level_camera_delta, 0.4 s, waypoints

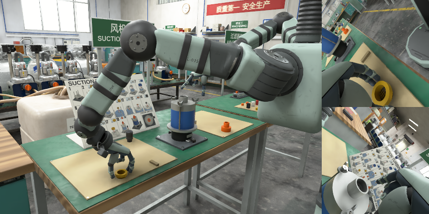R 143 195 1021, -30 95 1, -95 -30 -1, 61, tips 13 -11 103, 13 88 104, 5 37 62, -8 34 56. L -122 400 681, 0 100 0, -75 0 -66, 49, tips 13 -9 104, 20 -70 105, 5 -70 105, -8 -34 55. Base. Camera 416, 0 26 97, 100 -1 0

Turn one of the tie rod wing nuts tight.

R502500500501492497481t500516502i500490501m500500500r500499500 L501500501500500500501t500500500i500500500m500501500r500500500 B500500500
